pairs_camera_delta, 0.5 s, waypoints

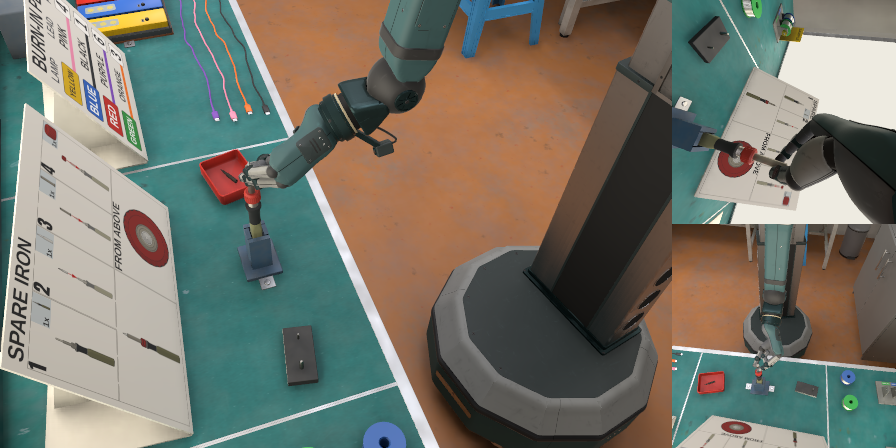R -121 -73 884, -76 11 64, -43 66 -62, 0, tips 15 36 124, 16 56 125, 7 45 63. Camera 840, 2 -65 -76

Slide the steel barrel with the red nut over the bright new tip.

position x=+0 y=+5 z=+5 rotation rx=+0.0 ry=+0.0 rz=-0.1 grip=+9 thumb thumb_x=+0 thumb_y=-8 thumb_z=+0 index index_x=-1 index_y=+8 index_z=+0 middle middle_x=+0 middle_y=-1 middle_z=+1
